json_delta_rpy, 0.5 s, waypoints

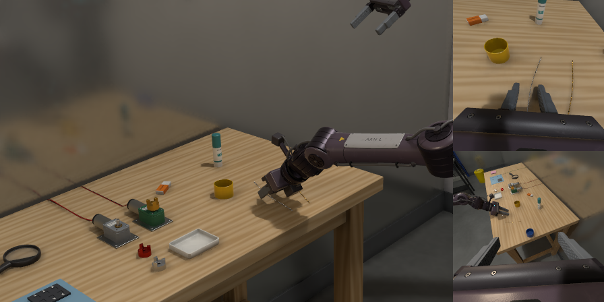R 387 -425 1194, 72 39 -57, 45 -89 -4, 110. L 685 -67 871, 45 -60 -66, -80 -60 0, 34. Camera 711 1669 1712, 4 -92 -39, -100 -2 -6

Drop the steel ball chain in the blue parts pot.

{"right": {"position": {"x": -0.6, "y": 0.2, "z": 0.3}, "rotation": {"roll": -0.1, "pitch": -0.1, "yaw": 0.0}}, "left": {"position": {"x": -0.6, "y": 0.4, "z": -10.8}, "rotation": {"roll": 0.1, "pitch": 0.0, "yaw": 0.1}}}
